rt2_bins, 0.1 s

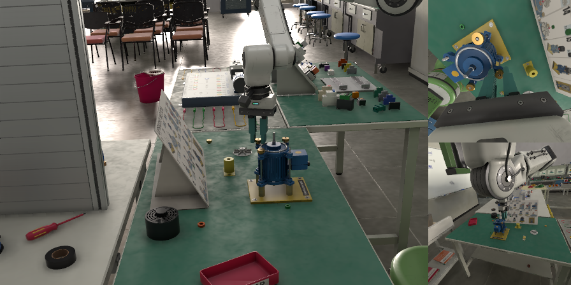R 737 104 887, 0 0 -100, 95 -31 0, 19. Base. Camera 866 1382 1369, 0 -93 -36, -100 2 -5

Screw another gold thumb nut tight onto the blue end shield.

0 128 128 128 128 128 97 221 128 128 128
